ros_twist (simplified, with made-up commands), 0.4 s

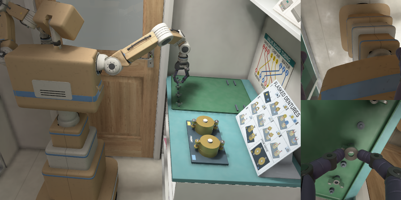R 280 -655 72, 0 0 -100, -34 94 0, 16, tips 0 -16 145, 0 16 146. L 185 129 172, 0 0 -100, 0 -100 0, 126, tips 0 75 146, 0 -74 147. Base. Camera -1134 -532 895, 82 4 -57, 7 -100 4

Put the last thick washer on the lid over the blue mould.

right_twist: {linear: {x: -0.230, y: -0.027, z: 0.034}, angular: {x: -0.02, y: -0.01, z: -0.65}}
right_gripper: {position: 0.001}
right_thumb: {thumb_x: 0.000, thumb_y: 0.000, thumb_z: 0.000}
right_index: {index_x: 0.000, index_y: 0.000, index_z: 0.000}
left_twist: {linear: {x: 0.000, y: 0.000, z: 0.000}, angular: {x: 0.00, y: 0.00, z: 0.00}}
left_gripper: {position: 0.126}
left_thumb: {thumb_x: 0.000, thumb_y: 0.000, thumb_z: 0.000}
left_index: {index_x: 0.000, index_y: 0.000, index_z: 0.000}
cmd_vel: {linear: {x: 0.000, y: 0.000}, angular: {z: 0.000}}
